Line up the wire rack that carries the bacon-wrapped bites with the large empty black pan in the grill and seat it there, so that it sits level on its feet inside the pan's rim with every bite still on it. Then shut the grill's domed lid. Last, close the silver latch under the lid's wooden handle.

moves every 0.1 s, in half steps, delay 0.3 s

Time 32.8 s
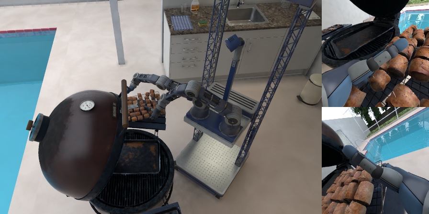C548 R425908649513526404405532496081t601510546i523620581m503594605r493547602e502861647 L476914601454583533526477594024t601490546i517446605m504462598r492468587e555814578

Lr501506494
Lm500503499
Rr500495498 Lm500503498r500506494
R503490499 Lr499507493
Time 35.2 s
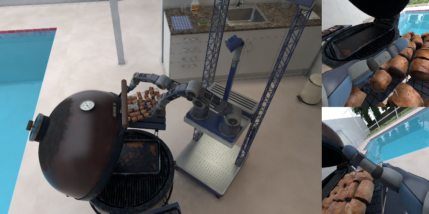C548 R425907649513525404405532496081t601510546i523620581m501595604r492545602e502860647 L476913601454583533526477594024t601490546i516445605m504462598r492471584e556814577

Lm501500499r500501498
Rm504494502 Lm501500498r501506497
Rm503495502 Lm501500496r501509496
Lm500502496
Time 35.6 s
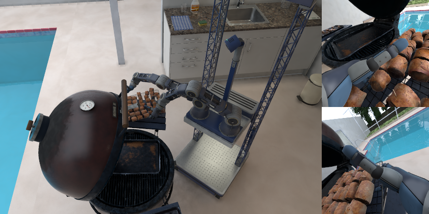C548 R425906649513525404405532496081t601510546i523620581m502594604r492546602e502860647 L476913601454583533526477594025t601490546i516443606m504462599r491465587e556814577

Li501505499m500503496r499509494
Lm500503498r499509491
Lm500503500r499508489
Rr501498499 Li500503499m500503502r500506491
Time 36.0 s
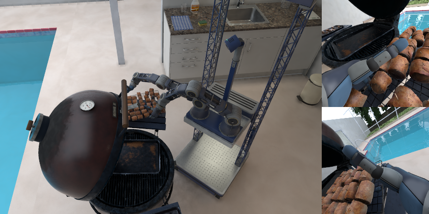C548 R425906649513525404405532496081t601510546i523620581m502594605r492547602e502860647 L476913601454583533526477594023t601490546i517446605m504462596r492470587e556814577

Li500503499r502502494
Lm500500502r502499496
Lm500499500r501496499
Lr500495499
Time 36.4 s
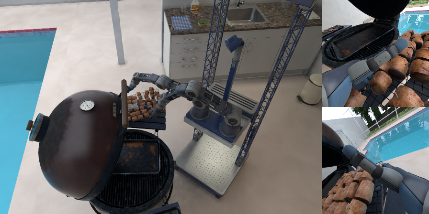C548 R425906649513525404405532496081t601510546i523620581m501594605r492546602e502860647 L476913601454583533526477594022t601490546i517447605m504464598r491473584e556814577

hold
Lm501499499r500500498
Lr500505497
Lm501500498r501509495
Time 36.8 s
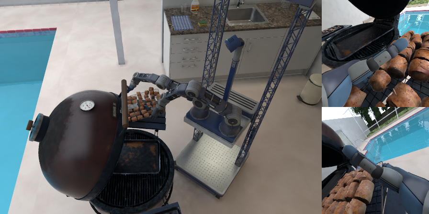C548 R425906649513525404405532496081t601510546i523620581m502594605r493546602e502860647 L476913601454583533526477594025t601490546i517443606m504463598r491466586e556814577

Rr500497499 Lm500501497r500509496
Rm503496501 Li500505499m500503497r499509495
Lm500503498r499509492
Lm500504500r500508491
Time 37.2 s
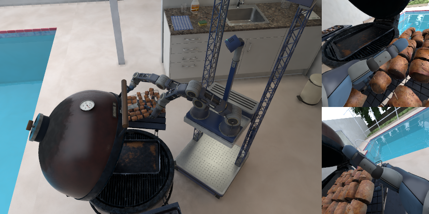C548 R425906649513525404405532496081t601510546i523620581m502594605r492547602e502860647 L476913601454582533526477594024t601490546i517445605m505462597r491469587e556814577

Li500503499m499504501r502504492
Lm500503502r502501495
Rm503497501 Lm500501502r501498497
Rr500498499 Lm500500501r500495499
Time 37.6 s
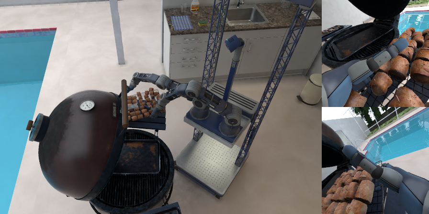C548 R425906649513525404405532496081t601510546i523620581m502593605r492547602e502860647 L476912601454582533526477594022t601490546i517447605m504464597r491473585e556814577

Rm505496501 Lm499499498r499494500
Rm505495501 Lm499498498
Lm499497498r500500499
Lm499498497r501506497
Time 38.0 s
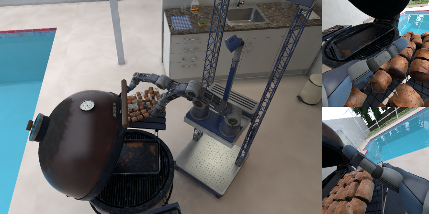C548 R425906649513525404405532496081t601510546i523620581m501594605r492546602e502860647 L476913601454583533526477594024t601490546i517445605m505462600r492467586e556814577

Lm500501496r501509496
Rm502497501 Lm500504496
Li500505499m501507497r500510493
Lm501509498r500510490
